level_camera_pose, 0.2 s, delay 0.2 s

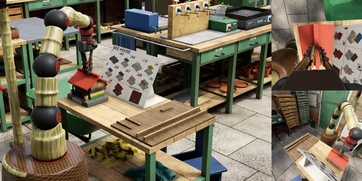R -279 771 2282, 0 100 0, 74 0 67, 15. Base. Camera 952, 0 37 93, 100 1 0
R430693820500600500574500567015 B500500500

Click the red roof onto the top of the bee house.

R430696820500600499574500567000
